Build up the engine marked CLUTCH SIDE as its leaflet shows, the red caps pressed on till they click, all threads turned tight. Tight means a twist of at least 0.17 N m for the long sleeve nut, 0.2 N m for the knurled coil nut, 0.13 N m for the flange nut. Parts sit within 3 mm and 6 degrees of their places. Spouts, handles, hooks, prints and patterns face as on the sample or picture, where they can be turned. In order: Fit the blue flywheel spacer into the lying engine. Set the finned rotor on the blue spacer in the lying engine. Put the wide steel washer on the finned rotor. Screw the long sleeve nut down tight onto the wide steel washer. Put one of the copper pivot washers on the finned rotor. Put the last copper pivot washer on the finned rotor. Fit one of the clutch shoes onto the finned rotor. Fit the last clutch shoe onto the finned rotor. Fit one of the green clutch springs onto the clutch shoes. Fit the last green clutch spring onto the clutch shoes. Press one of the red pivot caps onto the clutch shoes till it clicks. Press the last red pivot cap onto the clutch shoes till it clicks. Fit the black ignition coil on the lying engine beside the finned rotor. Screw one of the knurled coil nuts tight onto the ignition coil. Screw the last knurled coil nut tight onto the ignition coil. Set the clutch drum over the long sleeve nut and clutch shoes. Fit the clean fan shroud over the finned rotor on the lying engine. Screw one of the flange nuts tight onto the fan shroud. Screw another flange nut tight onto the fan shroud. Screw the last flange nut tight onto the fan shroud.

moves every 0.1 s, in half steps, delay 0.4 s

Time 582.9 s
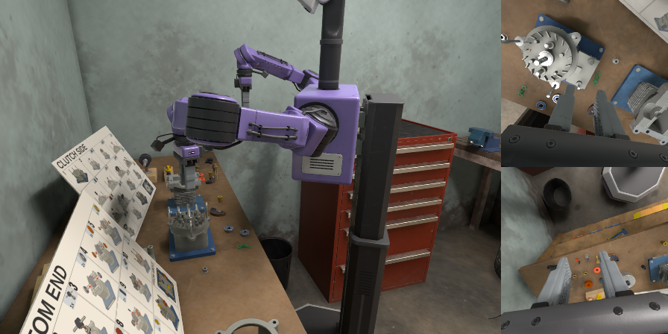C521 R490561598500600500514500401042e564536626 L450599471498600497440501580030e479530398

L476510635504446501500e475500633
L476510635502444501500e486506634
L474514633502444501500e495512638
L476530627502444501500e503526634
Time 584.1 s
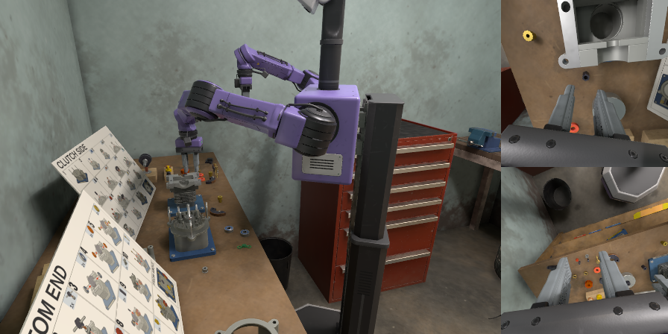C521 R490561598500600500514500401042e564536626 L439617533501600499400501496030e471537461

hold
hold
L498516499500504500500
L498532499500506500500e498526501
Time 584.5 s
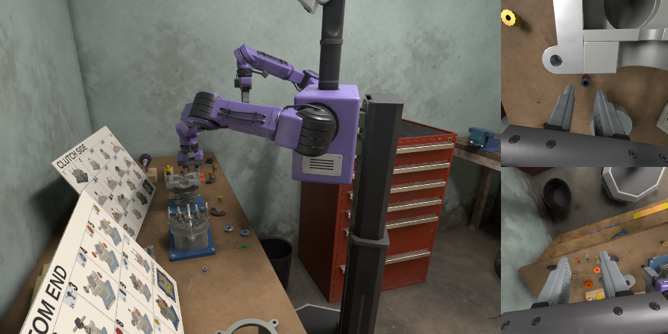C521 R490561597500600500514500401042e564536626 L439626534500600500400500492030e471541463

L499540498500506500500
L499534498
L500520500
hold
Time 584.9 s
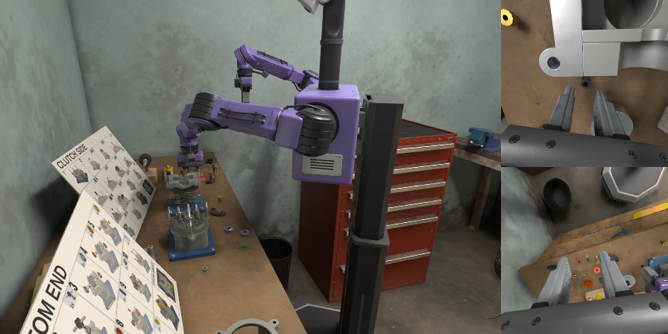C521 R490561597500600500514500401042e564536626 L439629534500600500400500494030e471543463

L500502500
hold
L499500498500500500470
hold
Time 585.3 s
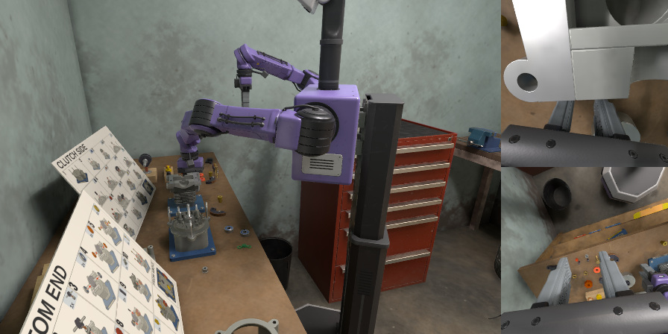C521 R490561598500600500514500401042e564536626 L439633534500600500400500495030e471546463

hold
hold
hold
hold
L500476500
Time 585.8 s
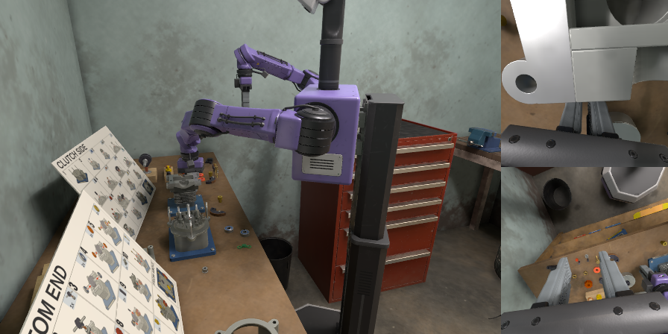C521 R490561598500600500514500401042e564536626 L439633534500600500400500495013e471546463

L500450500
L500414500
L503392495500496500500e501440479
L503376487500480500500e503428472
L505374472500462500500e506420461
L510392444499442498500e509412440
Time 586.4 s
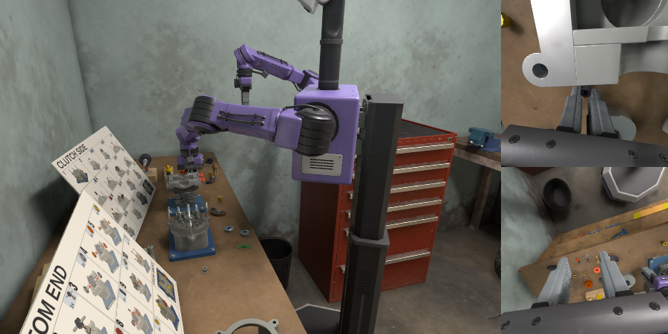C521 R490561598500600500514500401042e564536626 L439626534500600500400500495013e470541462

L514416413499428498500e511412418
L519448387499420498500e515418401
L522472372499420498500e519430393
L522486366499420498500e527440391
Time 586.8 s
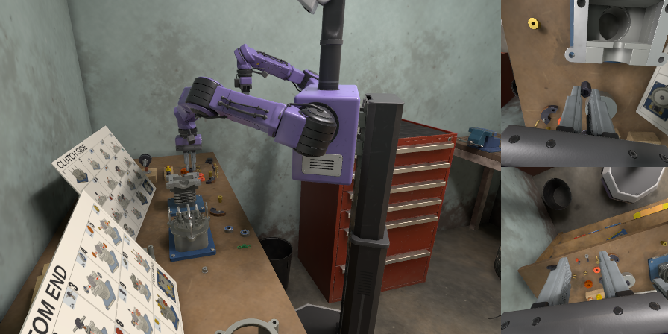C521 R490561598500600500514500401042e564536626 L439607531499600501402499481013e471531458

L522492364499420498500e534448394
L522492366498420499500e541452396
L524492365498422499500
L524492365499422498500
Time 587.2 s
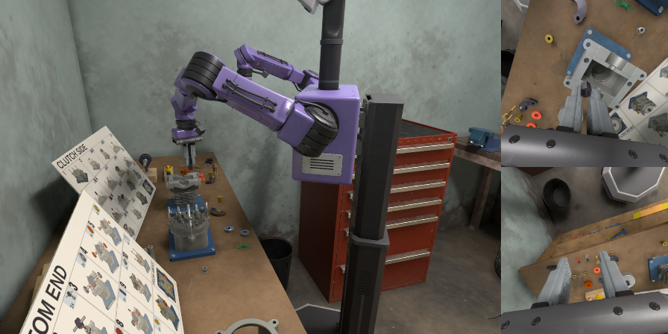C521 R490561597500600500514500401042e564536626 L443597509499600501425500434013e475514436

L523492363499422498500
L522492364499422498500e565478404
L522492364498422499500e570484407
L522494366498422499500e574492412
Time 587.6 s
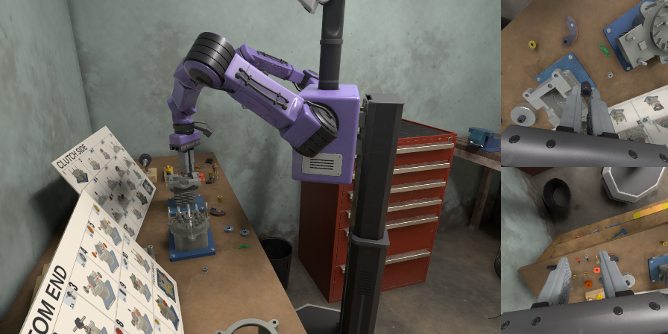C521 R490561598500600500514500401042e564536626 L447596486499600501463500407013e483506418

L521494370498424499500e578494421
L519498387499434498500
L516500411499448498500
L510502445498468499500
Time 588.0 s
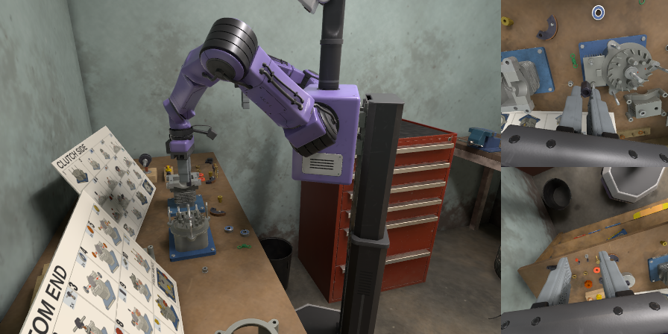C521 R490561597500600500514500401042e564536626 L450594465499600501504501400013e492503405

L503500474
hold
L499500498
hold
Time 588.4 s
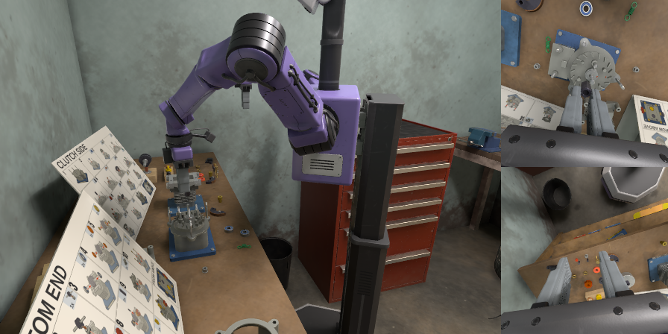C521 R490561597500600500514500401042e563536626 L453594446500600501542501409013e506502391

L501502498
L501508498
L500514500
L500522500
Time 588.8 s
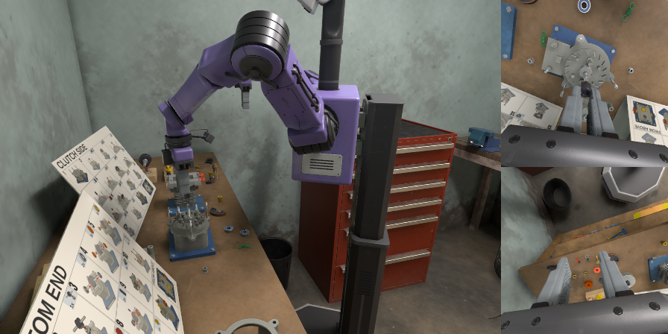C521 R490561598500600500514500401042e564536626 L453594445500600500544500410013e506502392

L500524500e489510497
L500524500
L499520498
L500520500
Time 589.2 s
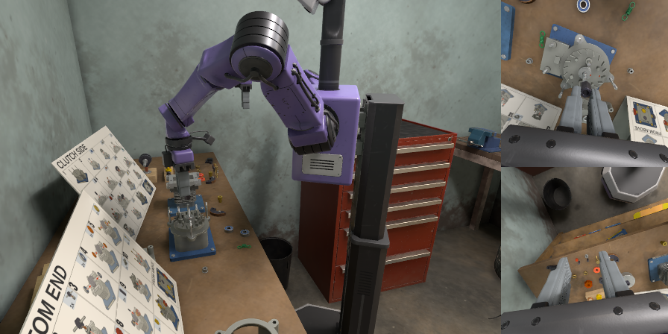C521 R490561597500600500514500401042e563536626 L453596445500600500544500410013e506502392

L500518500
L500514500
hold
hold
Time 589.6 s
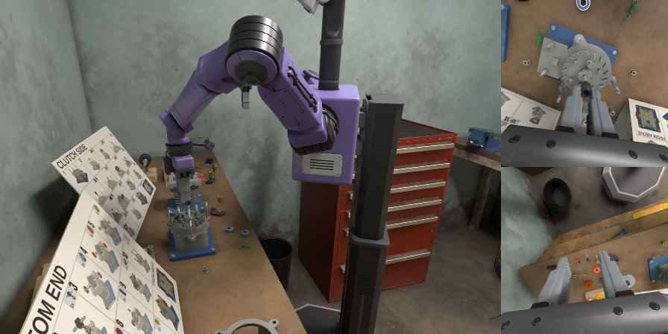C521 R490561597500600500514500401042e564536626 L453600444500600500544500410013e504504392

hold
L502516499
L500530500
L500538500
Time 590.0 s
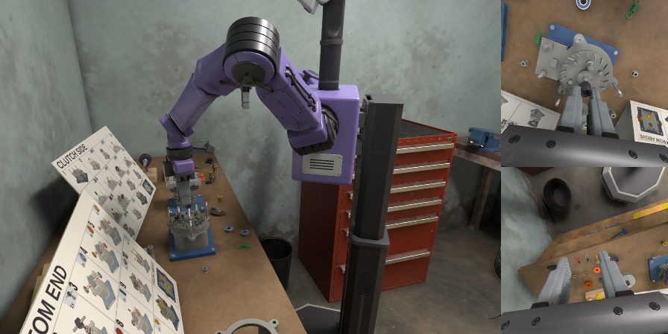C521 R490561597500600500514500401042e564536626 L453602444500600500544500410013e503504392

L500530500e484512500
L500518500e491510496
Le497506495
hold
hold
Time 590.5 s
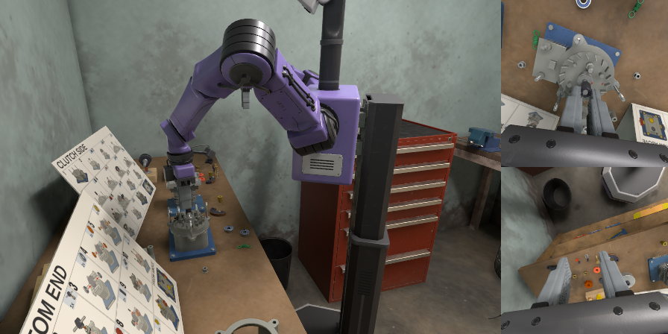C521 R490561597500600500514500401042e564536626 L453607444500600500544500410013e500505393

L501504498500498500510
L501504498500498500508
L500504500
hold
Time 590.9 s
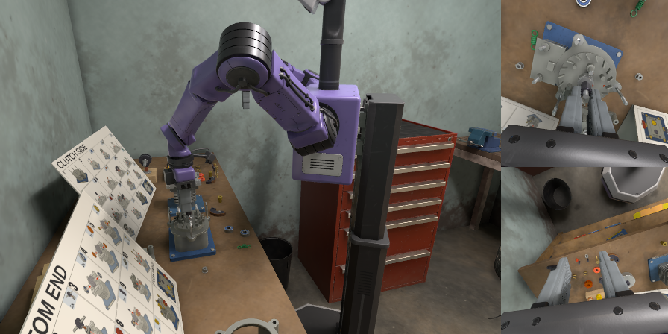C521 R490561598500600500514500401042e564536626 L453608445500600500544500410013e499506392

L501498502
L507496504
L514496505
L514496505
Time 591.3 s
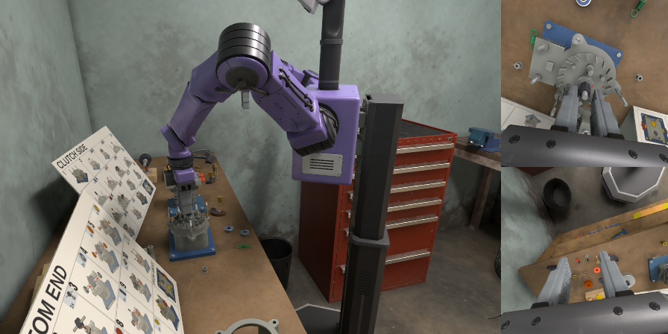C521 R490561597500600500514500401042e564536626 L453608444500600500545500410021e499506393

hold
hold
hold
L500500500500500500479
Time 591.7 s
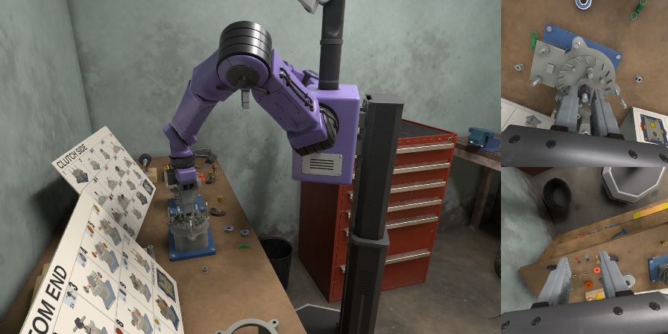C521 R490561597500600500514500401042e564536626 L455608445500600500545500410021e500505393

hold
hold
hold
hold
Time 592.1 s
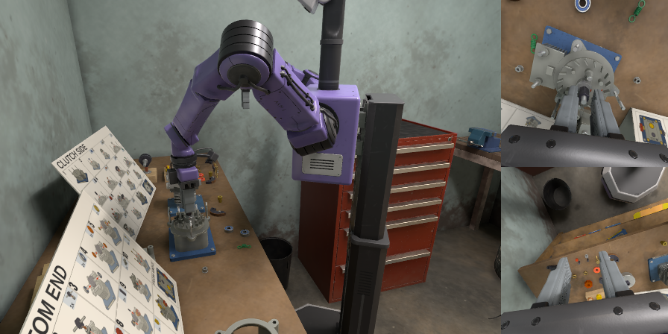C521 R490561598500600500514500401042e564536626 L455608446500600500545500410013e500505393

hold
L500500500500546500500
L502502499500592500500e496542464
L502502499500628500500
L502502499500634500500e496562453
L501502498500636500500
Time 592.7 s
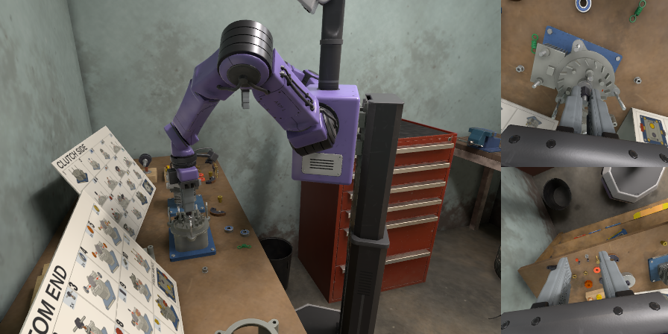C521 R490561598500600500514500401042e564536626 L455608446500600500544500410013e500505392

L501502498500636500500e497558466
L501502498500636500500
L501502498500636500500e499552473
L501502498500636500500
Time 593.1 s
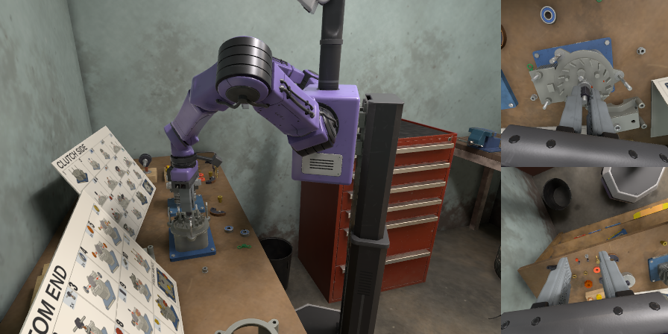C521 R490561598500600500514500401042e564536626 L455608446500600500472500404013e500515385

L499502498500636500500e499540482
L499502498500636500500
L499502498500636500500e499532488
L499502498500636500500
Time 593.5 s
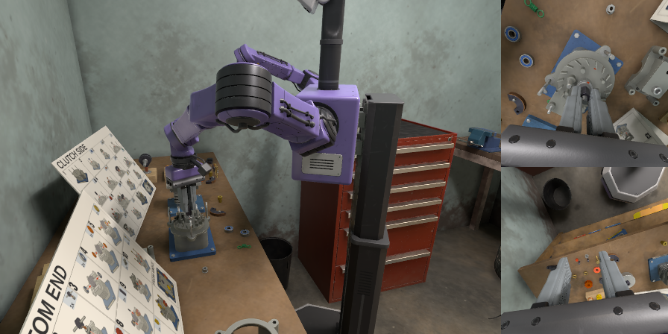C521 R490561598500600500514500401042e564536626 L455608446500600500410500455013e499524380

L499502498500636500500e499530490
L499502498500636500500
L499502498500636500500
L499502498500636500500
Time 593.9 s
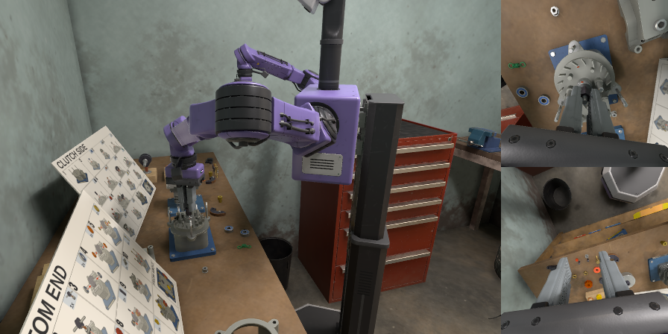C521 R490561598500600500514500401042e564536626 L455608446500600500407500536013e499529378

L499502498501636502500
L499502498501636502500e502522493
L499502498500636500500
L499502498500636500500
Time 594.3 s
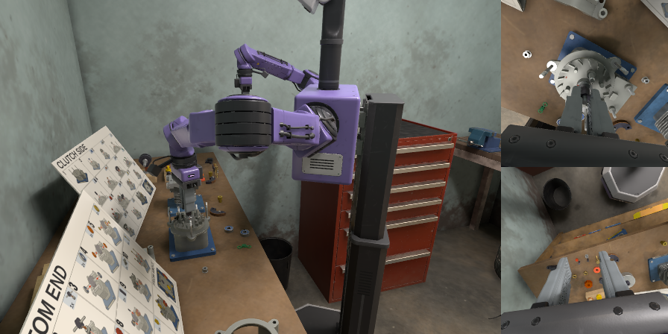C521 R490561598500600500514500401042e564536626 L455608446500600500454500589013e499532377

L499502498500634500500
L499504498500634500500
L499504498500628500500
L499504498500590500500
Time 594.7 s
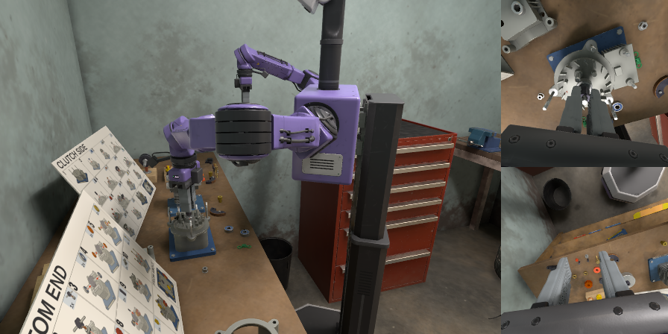C521 R490561598500600500514500401042e564536626 L455608446500600500545500590013e499536376

L499504498500546500500
hold
hold
hold
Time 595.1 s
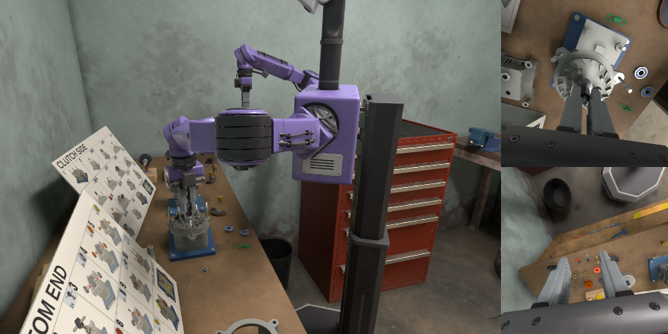C521 R490561598500600500514500401042e564536626 L455608446500600500595500531013e499537376

L500502500500500500510
L500502500500500500508
L500502500
hold
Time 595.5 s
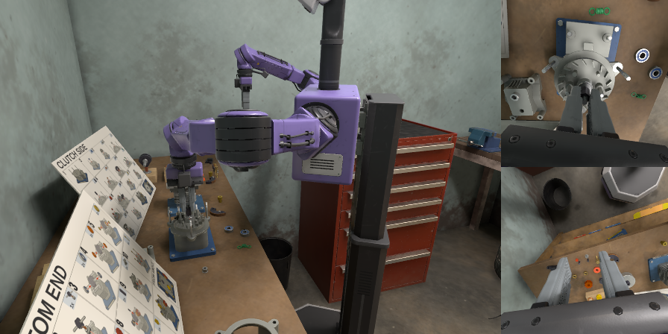C521 R490561598500600500514500401042e564536626 L455608446500600500598500519013e499537376

L502500499500492500500
L502500499500454500500
L500500500500414500500e500500500
L500500500500384500500
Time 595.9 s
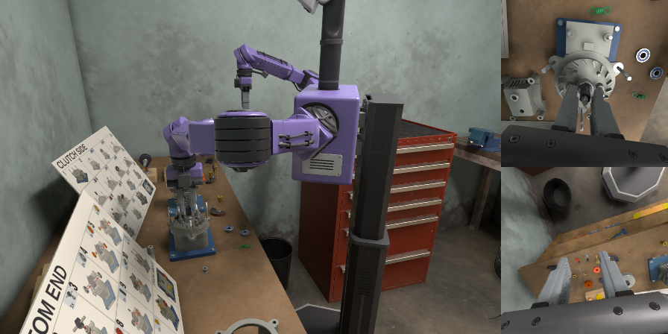C521 R490561597500600500514500401042e564536626 L455608445500600500598500519021e499537376

L498498501500374500500
L500498500500372500500
L500498500500372500500
L500500500500372500500
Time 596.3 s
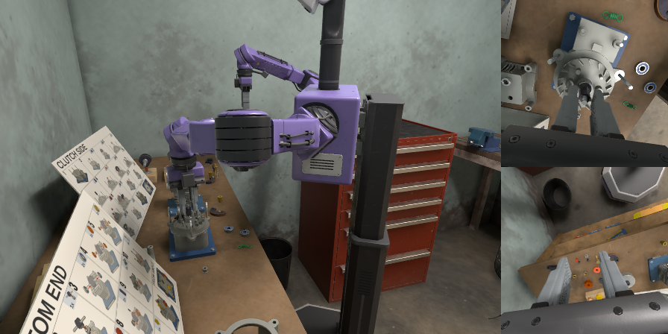C521 R490561597500600500514500401042e564536626 L455608445500600500587500549021e499537376

L500500500500372500500e499488504
L500500500500370500500
L500500500498372501500
L500500500500372500500e500482506
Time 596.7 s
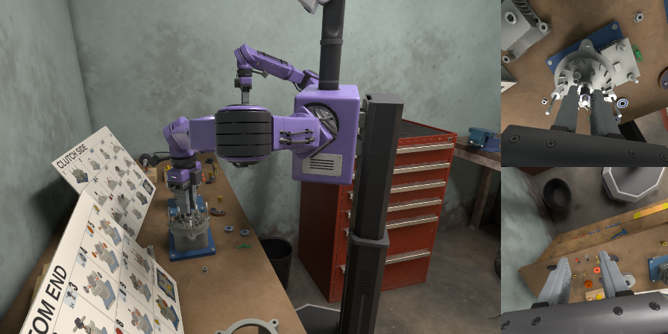C521 R490561598500600500514500401042e564536626 L455608445500600500518500598021e499535376

L500500500500372500500
L500500500500370500500e500484506
L502498499500372500500
L500498500500372500500
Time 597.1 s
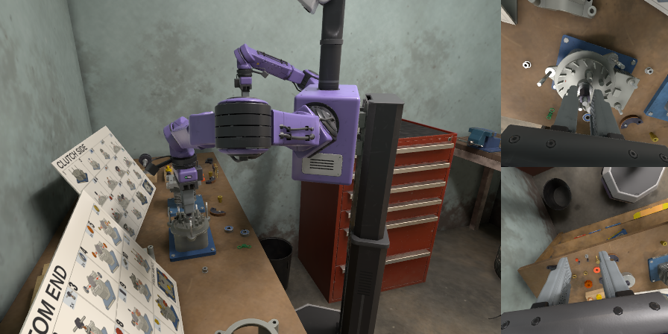C521 R490561597500600500514500401042e564536626 L455608445500600500443500582021e499532377

L500498500500372500500e499468513
L500500500499372498500
L502500499499372498500e499470513
L500500500500372500500
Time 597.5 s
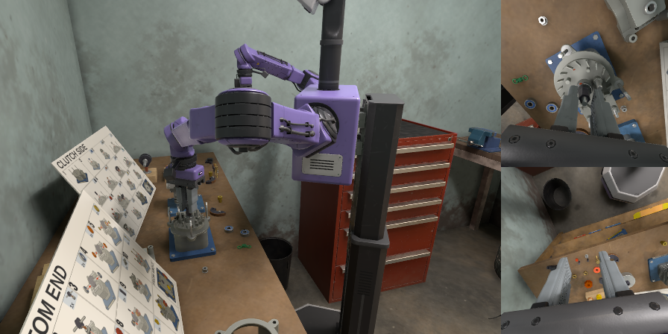C521 R490561597500600500514500401042e563536626 L455608445499600500402499518021e499528378

L500500500500370500500
L500500500500372500500e502454524
L500500500500372500500
L500498500500372500500e503454528
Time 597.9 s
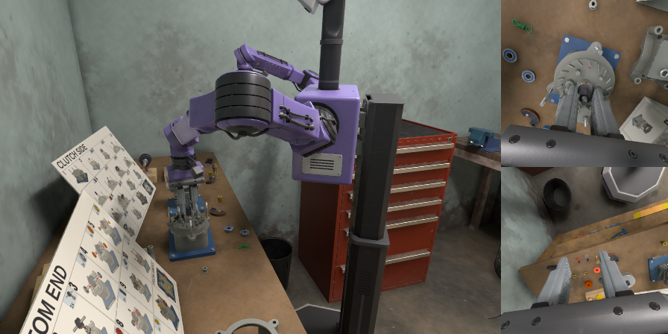C521 R490561598500600500514500401042e564536626 L455608445500600500418500443021e499522381

L500498500500372500500
L500500500500372500500e504450538
L500500500500372500500
L500500500500372500500e505448548
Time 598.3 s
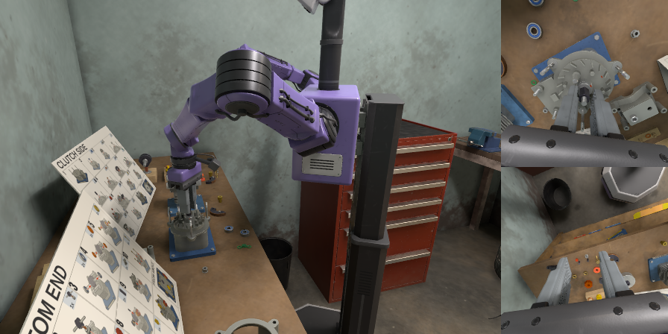C521 R490561597500600500514500401042e564536626 L455608445500600500482500402021e499513386

L500498500500372500500
L500498500500372500500e507450556
L500500500500372500500
L500500500501372502500e507456564
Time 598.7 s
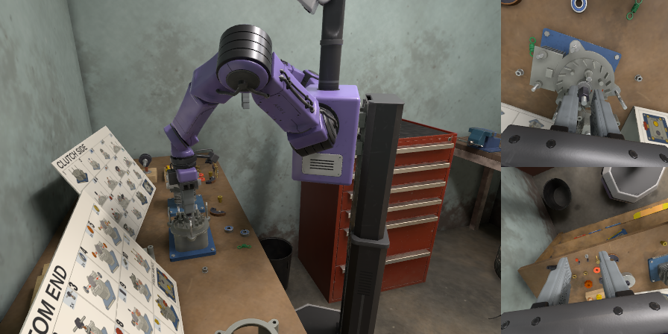C521 R490561597500600500514500401042e563536626 L455608445500600500557500418021e500504394

L500500500501380502500
L500498500500416500500e507468556
L499498498500458500500
L500498500500488500500
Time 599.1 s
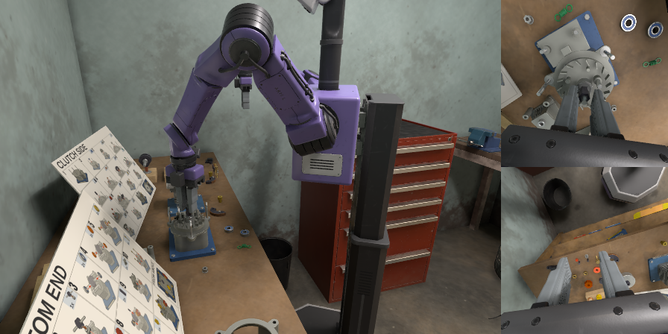C521 R490561597500600500514500401042e564536626 L455608445500600500596500473021e501497402

hold
hold
L500502500500500500479
hold
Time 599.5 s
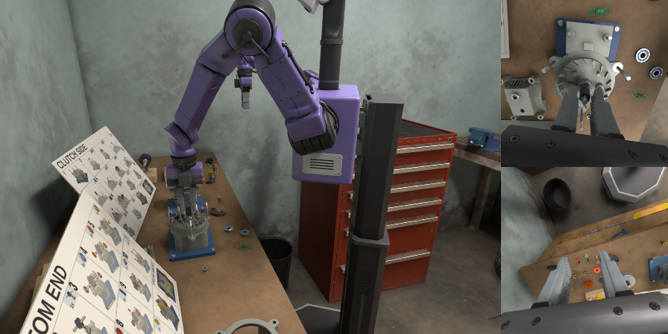C521 R490561598500600500514500401042e564536626 L455608445500600500598500520021e502491413

L500500500
hold
hold
hold
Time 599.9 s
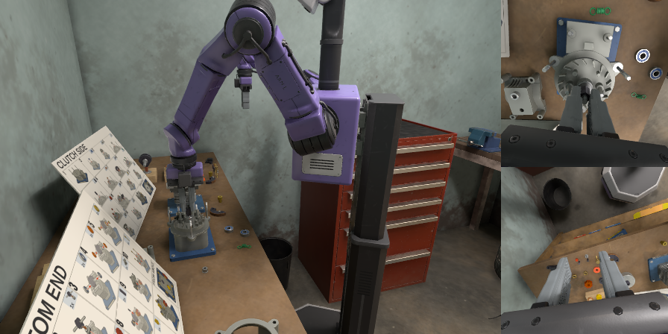C521 R490561597500600500514500401042e564536626 L455608445500600500598500520013e502491413

L500500500500544500500
L500502500500588500500e494528446
L500502500500620500500
L500502500500628500500e491550422
L500502500502630499500
L502502499500630500500e493558429
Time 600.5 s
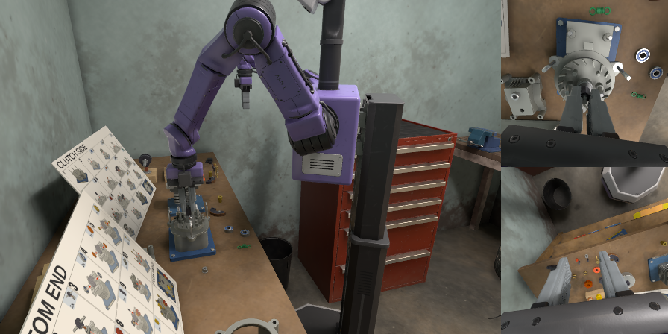C521 R490561598500600500514500401042e564536626 L455608445500600500600500507013e502493410

L502502499500628500500
L502502499500628500500e495560441
L502502499499628498500
L502502499499630498500e495560452
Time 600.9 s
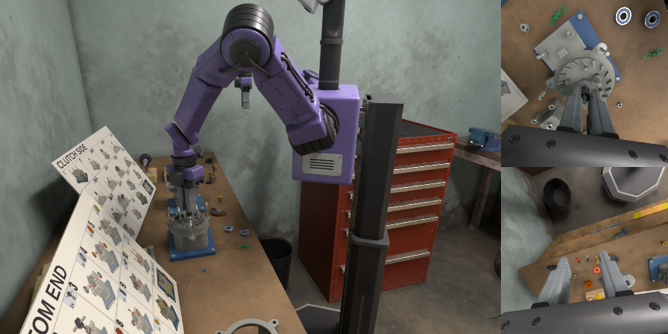C521 R490561598500600500514500401042e564536626 L455608445500600500576500435013e500501397

L502502499499628498500
L502502499500628500500e498558461
L502502499500628500500
L501502498500628500500e499550471
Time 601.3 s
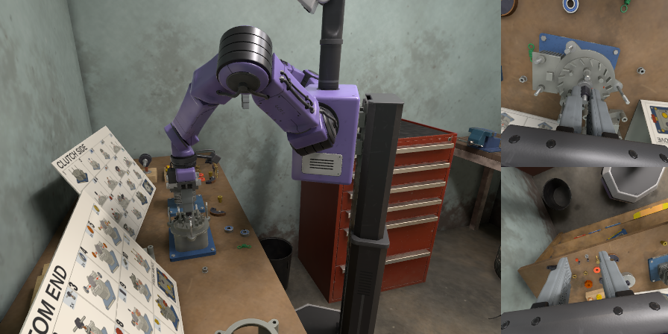C521 R490561598500600500514500401042e564536626 L455608446499600500508500400013e500511388

L501502498500628500500
L501502498500628500500e499544480
L501502498500630500500
L501502498500630500500e498538486
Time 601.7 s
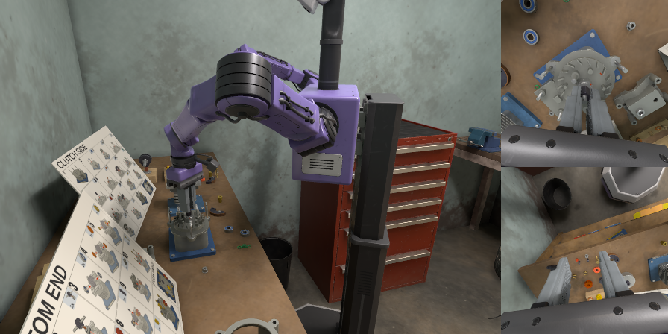C521 R490561598500600500514500401042e564536626 L455608446500600500435500424013e499520382

L501502498498628501500
L501502498498628501500
L499502498500628500500e500526492
L499502498500628500500
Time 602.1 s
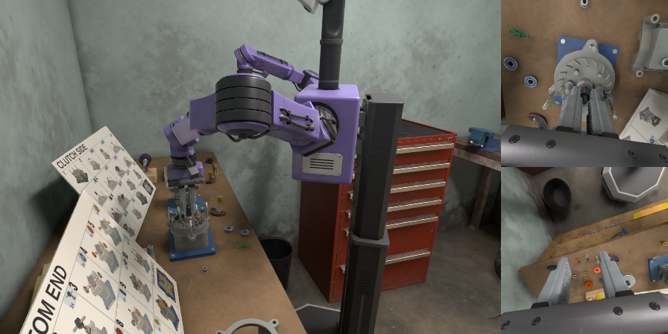C521 R490561598500600500514500401042e564536626 L455608446500600501400500492013e499527379

L499502498500628500500
L499502498500628500500
L499502498500628500500
L499502498500628500500
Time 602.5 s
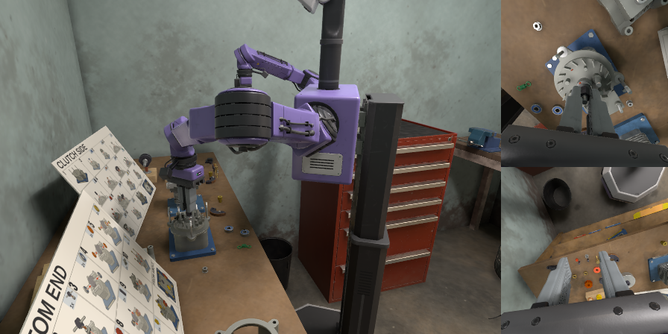C521 R490561598500600500514500401042e564536626 L455608446500600500418500557013e499530377

L499502498500628500500e500522494
L499502498501630502500
L499502498501630502500
L499502498500628500500
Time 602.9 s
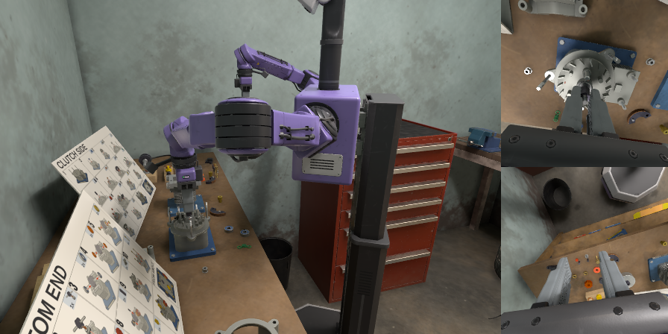C521 R490561598500600500514500401042e563536626 L455608446500600500491500600013e499534376

L500502500500628500500
L500502500500622500500
L500502500500586500500
hold
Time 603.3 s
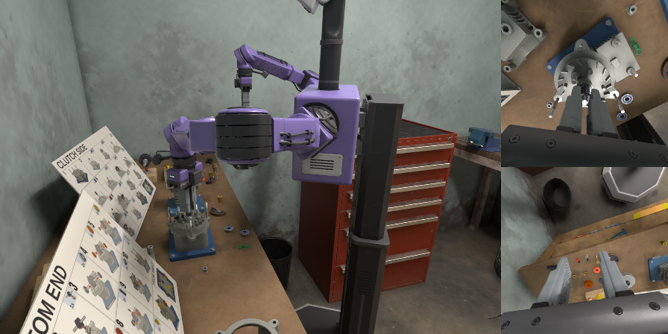C521 R490561598500600500514500401042e564536626 L455608445500600500565500576013e499537376

L500502500500512500500
hold
hold
L500502500500498500510
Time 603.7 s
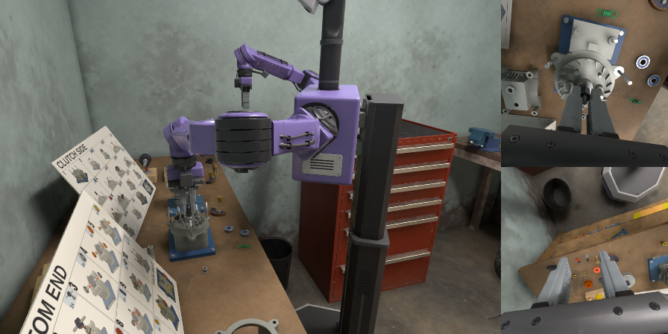C521 R490561597500600500514500401042e563536626 L455608445500600500598500522013e499538375

L500502500500498500508
hold
hold
L500498500500494500500
